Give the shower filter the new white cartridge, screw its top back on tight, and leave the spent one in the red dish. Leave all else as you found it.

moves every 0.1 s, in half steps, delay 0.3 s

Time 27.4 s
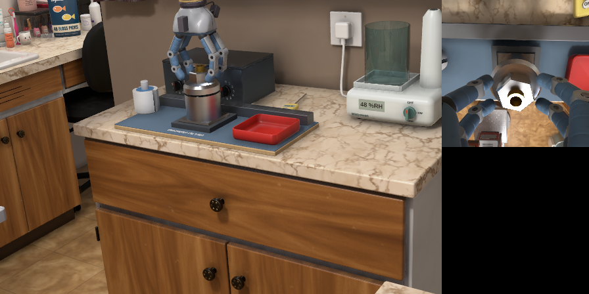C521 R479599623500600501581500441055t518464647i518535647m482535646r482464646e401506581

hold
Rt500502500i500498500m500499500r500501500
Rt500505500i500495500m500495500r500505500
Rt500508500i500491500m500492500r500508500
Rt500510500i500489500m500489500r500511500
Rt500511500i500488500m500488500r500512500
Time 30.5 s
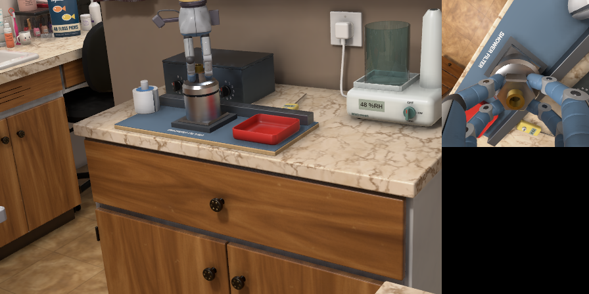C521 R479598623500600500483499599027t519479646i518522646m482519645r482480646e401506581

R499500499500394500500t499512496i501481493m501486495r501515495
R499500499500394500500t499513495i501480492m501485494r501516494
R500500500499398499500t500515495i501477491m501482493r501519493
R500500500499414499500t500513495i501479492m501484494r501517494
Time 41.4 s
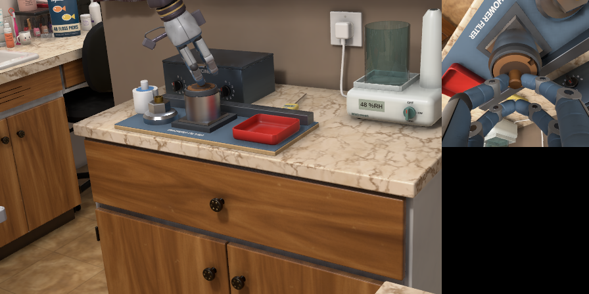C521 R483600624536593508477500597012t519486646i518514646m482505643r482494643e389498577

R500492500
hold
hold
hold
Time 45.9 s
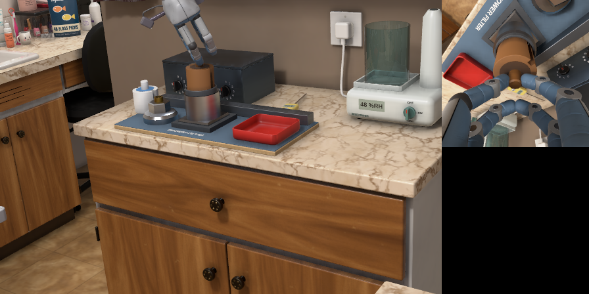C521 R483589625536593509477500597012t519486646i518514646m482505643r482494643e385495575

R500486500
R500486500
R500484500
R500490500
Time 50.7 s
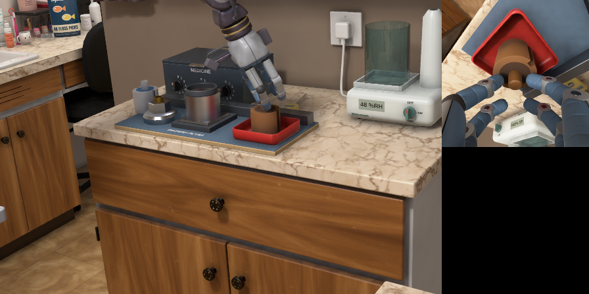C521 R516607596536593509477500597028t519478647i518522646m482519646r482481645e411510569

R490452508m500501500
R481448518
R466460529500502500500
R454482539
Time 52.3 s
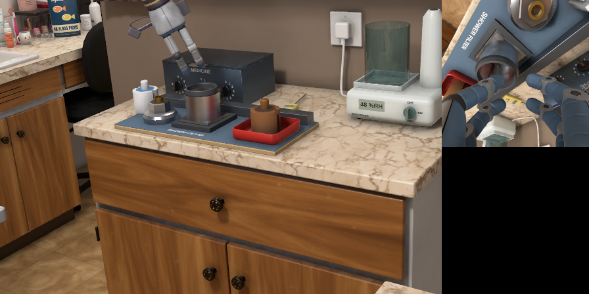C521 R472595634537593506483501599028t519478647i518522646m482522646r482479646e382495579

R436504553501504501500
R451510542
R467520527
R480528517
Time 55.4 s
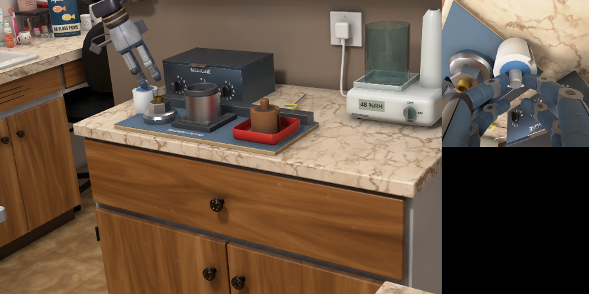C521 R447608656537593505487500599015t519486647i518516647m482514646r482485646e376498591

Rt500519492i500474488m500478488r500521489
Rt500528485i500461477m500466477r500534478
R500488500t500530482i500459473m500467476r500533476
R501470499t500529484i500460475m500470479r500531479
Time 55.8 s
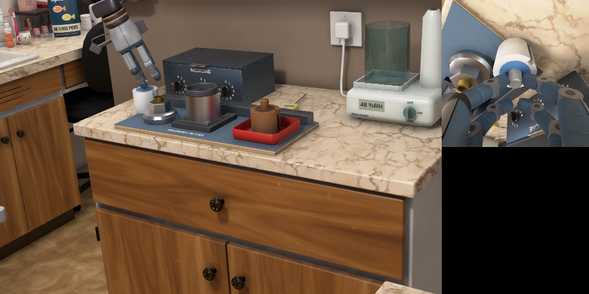C521 R447608656537593505487500599014t519486646i518515646m482508645r482490645e376498591

R511444491t500528484i500461475m500471480r500530480
R526420477500498500500t500527485i500462476r500529481
R549408458500496500500i500462477m500472481
R572412438499492499500t500526485
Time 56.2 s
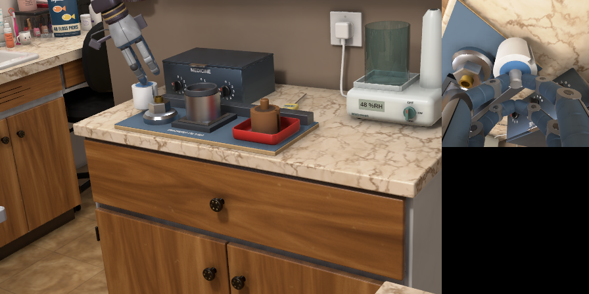C521 R448604656537593505487500599011t519488646i518514646m482504643r482494643e375497590

R587434425499492499500m500472482r500528482
R589464419500492500500t499526486
R589488419500490500500
R585498423499490499500
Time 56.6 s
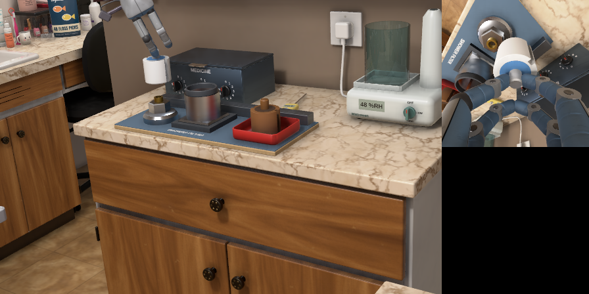C521 R459586645537593507483500598011t519487646i518514646m482504643r482494643e374493581

R570502437499494499500
R549506455500496500500i500463478m500473482
R527506476
R511504491
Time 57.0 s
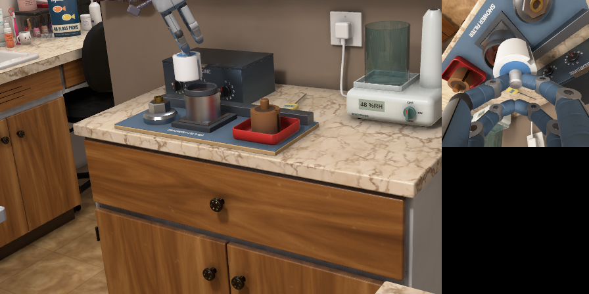C521 R478583629536593509476500597011t518487646i518514646m482504643r482494643e380493575

R501502499499500499500
Rt501525487r500527483
hold
R500500500500502500500
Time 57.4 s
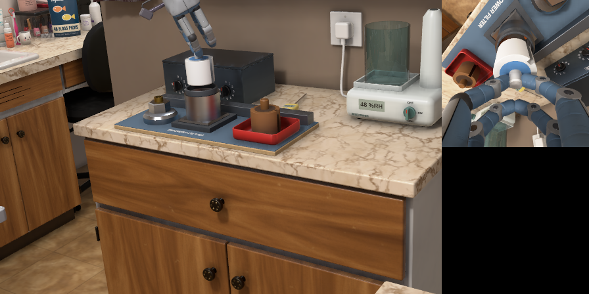C521 R483584624536593510475500597011t518487646i518514646m482504643r482494643e384495574

R499502501500504500500
R499504501500506500500i500464479m500474483
R497506500500508500500
R499508499500508500500
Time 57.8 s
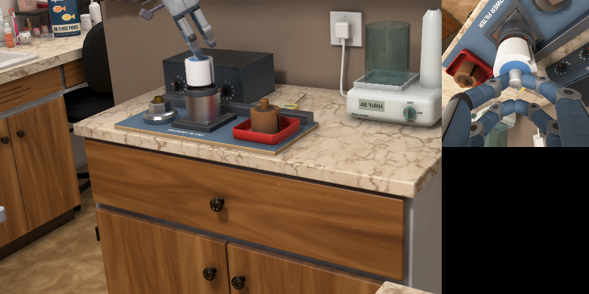C521 R483584624536593509475500597011t519487646i518514646m482504643r482494643e384495574

R500512500
R500516500
R500516500
R501516499
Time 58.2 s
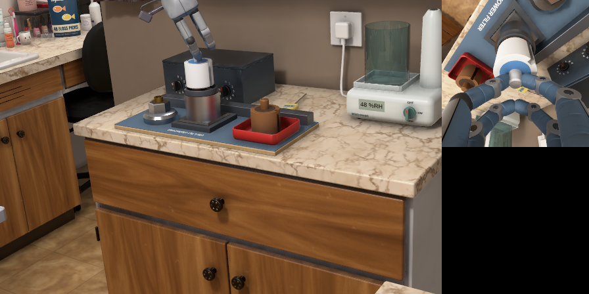C521 R483586624537593507480500598011t519487646i518514646m482504643r482494643e384495575

R500520497
R499522499
R499522499
R500524500
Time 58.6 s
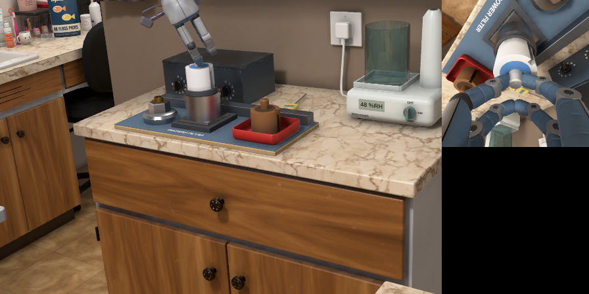C521 R483589624537593507480500598011t519487646i518514646m482504643r482494643e385495575

R501524499
R501524499
R500524497
R500524497t500524487i500465480r500526484
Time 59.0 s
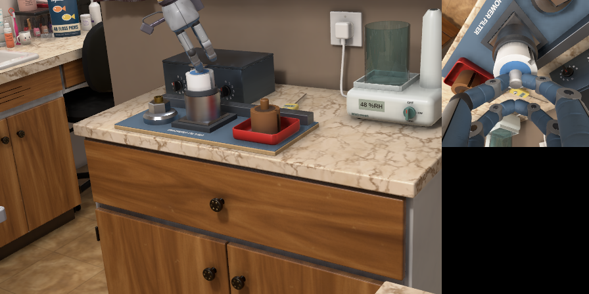C521 R483593624537593507481500598011t519488646i518514646m482504643r482494643e386496576

R500524497
R499524499
R499522499
R500522497
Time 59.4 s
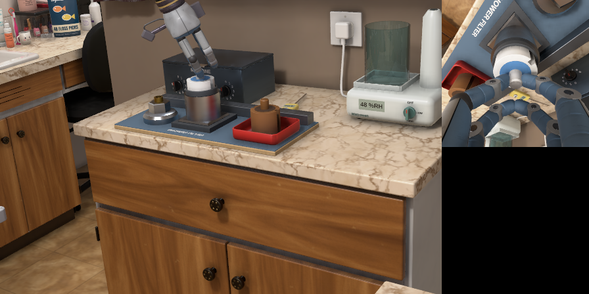C521 R483596624537593507481500598011t519487646i518514646m482504643r482494643e387497577

R500524497
R499524499
R499524499
R500524497
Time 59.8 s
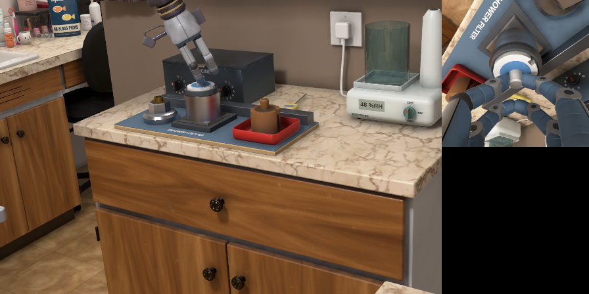C521 R483600624537593507480500598011t519488646i518514646m482504643r482494643e389498577

R500524497
R499520499
R499516499
R499518499
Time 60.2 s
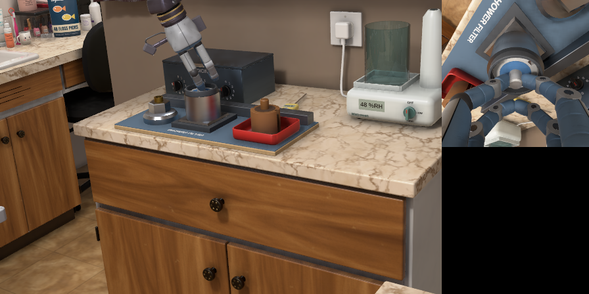C521 R483604624537593507481500598011t519488646i518514646m482504643r482494643e390498578

R499520499t500525487i500464479r500527483
R499516499t500525486m500473482r500528482
R499508499
R499504499
R500500500t500526486i500463478
R500498500
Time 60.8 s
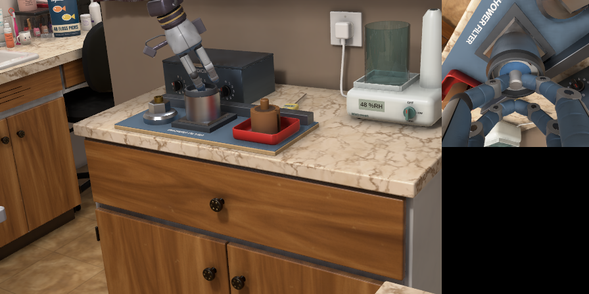C521 R483604624537593507481500598010t518488646i518514646m482504643r482494643e390499578

R499498499
hold
hold
hold
Rt500513494i500480491m500486492r500515492
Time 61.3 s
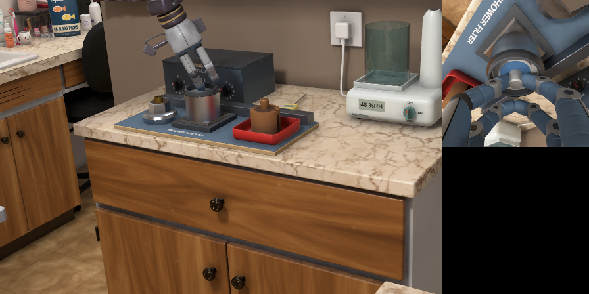C521 R483604624537593507481500598011t518488646i518514646m482504643r482494643e390499578

Rt500499500i500499500m500499500r500501500
Ri500501500m500501500r500499500
hold
Rt500500499m500500499r500500499
Rt500499500i500500499m500500499r500500499
Rt500495500i500504500m500504500r500496500
Rt500493500i500506500m500511502r500491502
Rt500495500i500506500m500512502r500490502
Ri500502500m500510502r500491502
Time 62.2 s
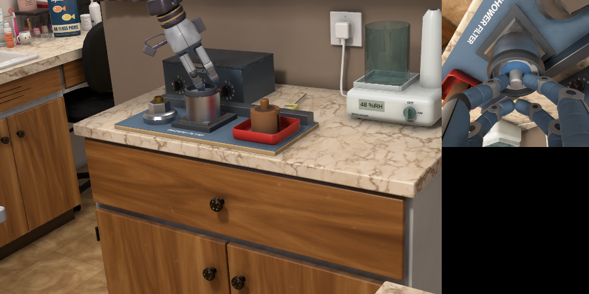C521 R483604624537593507481500598016t518485646i518517646m482506643r482492644e390499578

R501494501i500499500m500506502
R501480501m500504501r500497501
R495470503500504503500m500502501
R482466508499512507500
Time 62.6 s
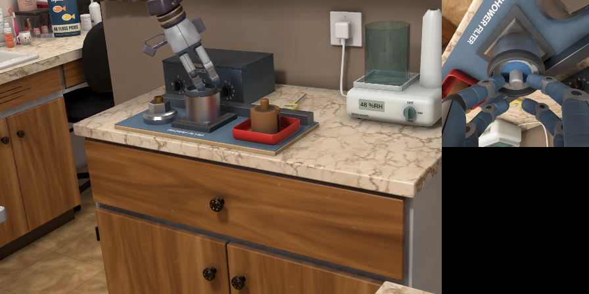C521 R483604624537593507480500598028t518479646i518523646m482517645r482482645e390499578

R464474516498522514500
R446486527500534521500
R434500532500544527500
R430508534502548528500
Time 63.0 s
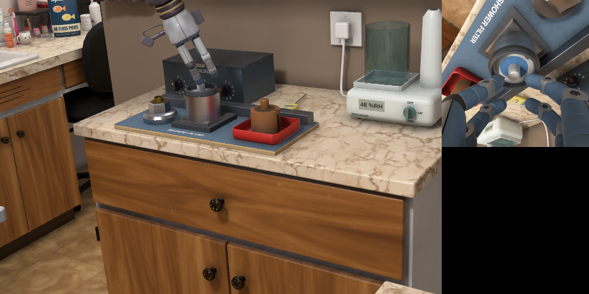C521 R481598625535594505484500599026t518479646i518521646m482520646r482480646e388497578

R429522531504546528500
R432540528507544528500
R443548524507538525500
R460542518507526517500
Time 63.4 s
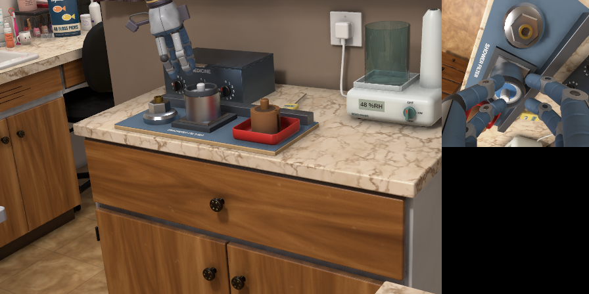C521 R467597630518598497514500599026t518479646i518521646m482521646r482480646e386498582

R476530508503514508500
R490514502502506504500
hold
hold
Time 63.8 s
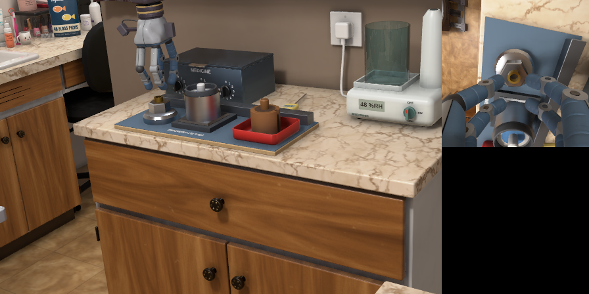C521 R455606636501600499540500592026t518479646i518521646m482521646r482480646e388500585

hold
R501502499t500496500i500504500m500505500r500495500
R501508499t500492500i500508500m500508500r500492500
R499516499500498500500t500491500i500510500m500510500r500490500
R499522499
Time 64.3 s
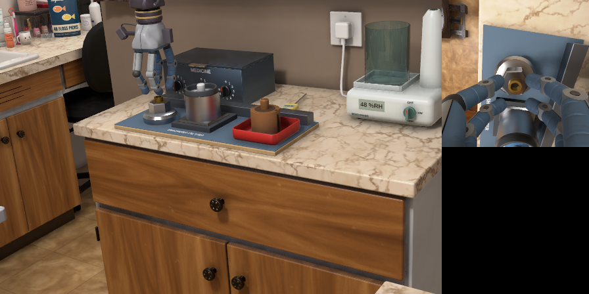C521 R453608636499600500543500590026t518479646i518521646m482521646r482480646e389500585

R500524500
R500526500
R500526500
R499524499
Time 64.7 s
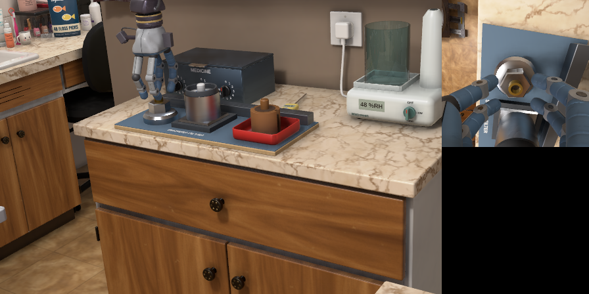C521 R453611636500600500542500591043t518470646i518530646m482529647r482471646e390501586

R500518500
R500512500
R500506500
hold
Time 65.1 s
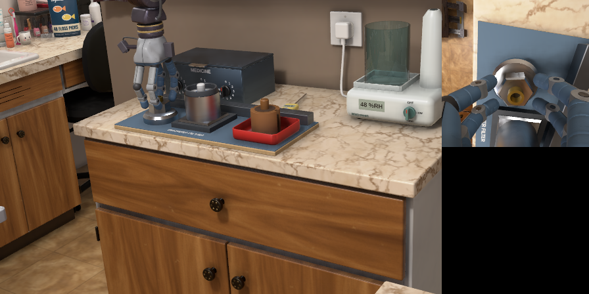C521 R453616636499600500542500591046t518469646i518531646m482531647r482469646e391503588

hold
Rt500503500i500497500m500497500r500503500
Rt500506500i500493500m500493500r500506500
Rt500509500i500490500m500490500r500510500
Rt500502500i500496499m500495499r500504499
Rt500514496i500480493m500480493r500520493
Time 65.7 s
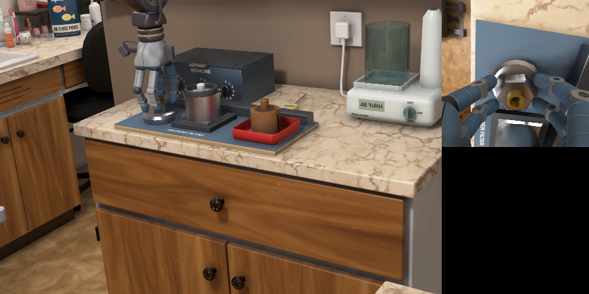C521 R454618636500600500542500591045t518470646i518531646m482531647r482469646e392503588

Rt500501500i500499500m500498500r500501500
Ri500499500m500498500r500501500
Rt500513495i500481493m500480493r500520493
Rt500527488i500463481m500462480r500537481
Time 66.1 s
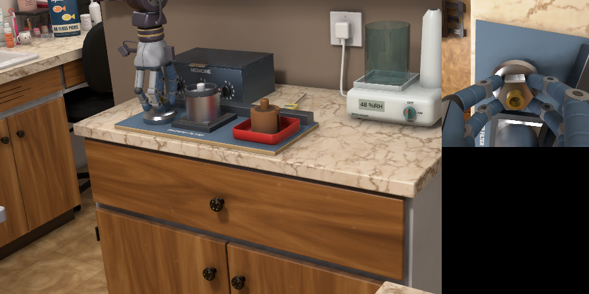C521 R454618636500600500542500591029t518477646i518522645m482522646r482478645e392503588

Rt500531484i500458475m500457474r500543475
R500490500t500529485i500460477m500459476r500541476
R501470499501498499500t499527486i500462479m500462478r500539478
R507442498501486499500t499525488i500464481m500463480r500537481
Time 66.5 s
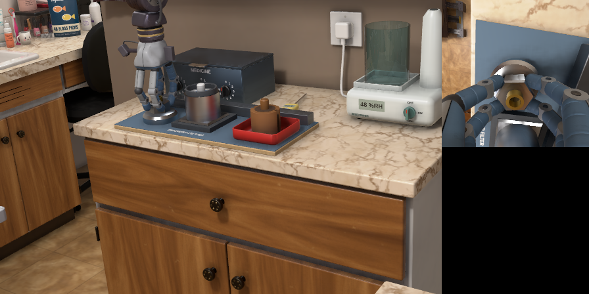C521 R454618636500600500542500591025t519479645i518520645m482520645r482479645e392503588

R512416495500468500500m500464480
R522406490499444499500t499524489i500465482m500464481r500536481
R532408486499420499500
R540430482499402501500
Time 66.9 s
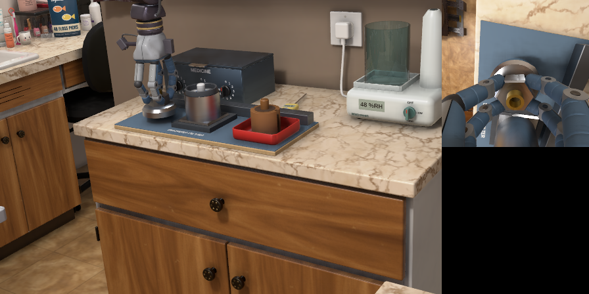C521 R454612635500600501538499592024t519480645i518520645m482520645r482480645e390501586

R546460479500390500500
R547486478499384499500m500465481r500535482
R547496478499382499500
R546502479499380499500
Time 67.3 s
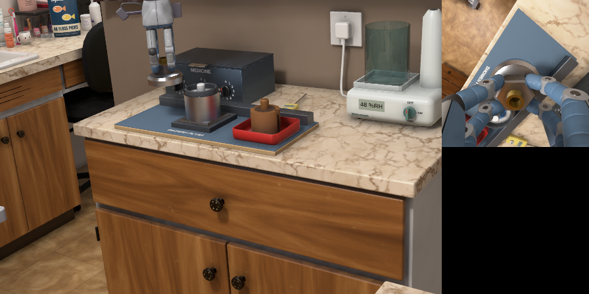C521 R460593632500600500484500599024t519480645i518520645m482520645r482480645e388499582

R547500478500382500500
R543500479500392500500
R537500482499406499500
R528502487500428497500
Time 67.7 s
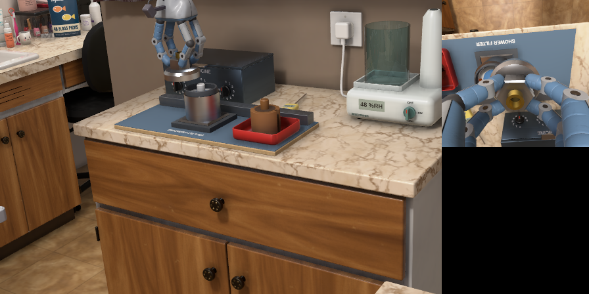C521 R470591628500600500415500552024t519480645i518520645m482520645r482480645e394501581

R518510492500452500500
R510510495500474500500
hold
hold
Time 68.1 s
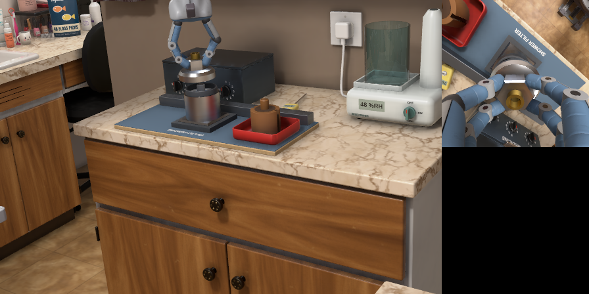C521 R478592624500600500401500486024t519480645i518520645m482520645r482480645e399504581

hold
R500504500
R500508500500498500500
R500514500
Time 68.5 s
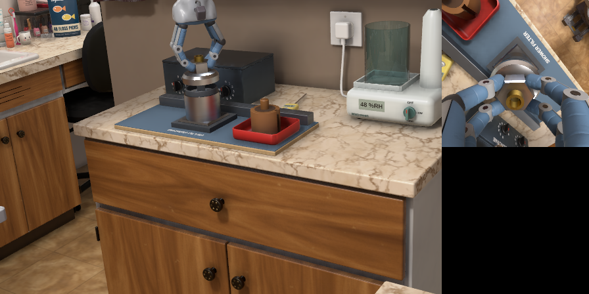C521 R480593624500600500403500475024t519480645i518520645m482520645r482480645e400505581

R499516501500500500500t499523490i501466483r501535482
R499516501
R500512500
R501510499
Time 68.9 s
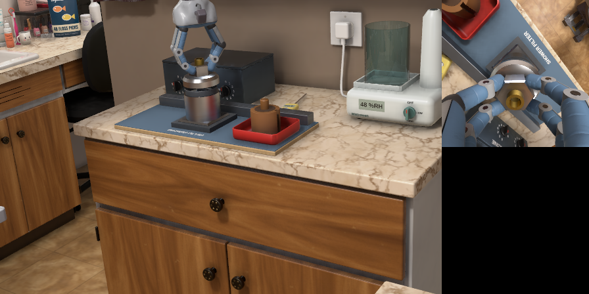C521 R480595624500600500403500474024t519480645i518520645m482520645r482480645e400505581

R500508500i501466483m501465482r501535482
R500506500i501466483m501466482r501534482
Ri501467483m501466482r501534482
R500502500500508500500i501467483m501466482r501534482
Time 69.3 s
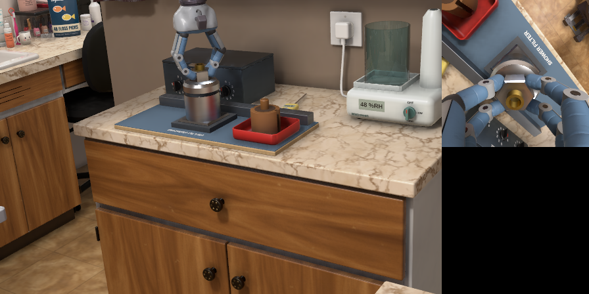C521 R479598624500600500403500474024t519480645i518520645m482520645r482480645e401506581

R500502500500518500500
R500502500500530500500
R500502500500544500500
R500502500500562500500
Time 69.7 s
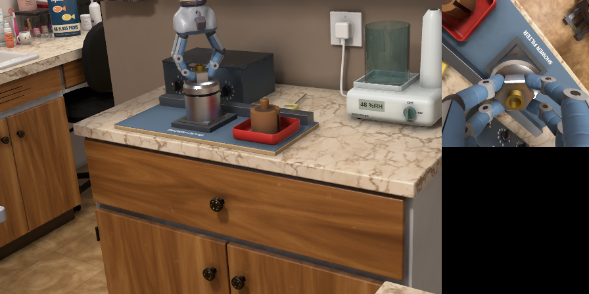C521 R479598624500600500402500478024t519480645i518520645m482520645r482480645e401506582

R500502500501578501500
R500502500503592500500
R500502500500600500500
R500502500500604500500
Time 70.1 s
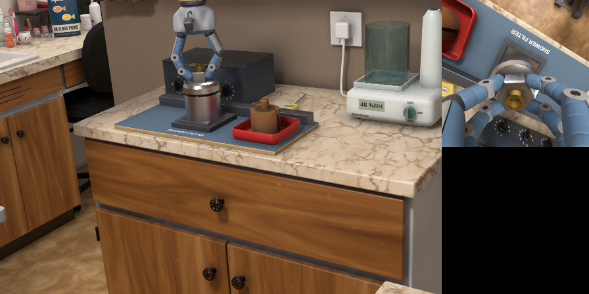C521 R479598624500600500401500515024t519480645i518520645m482520645r482480645e401506582

R500502500501606501500
R500502500503606500500
R500502500500606500500
R500502500500606500500
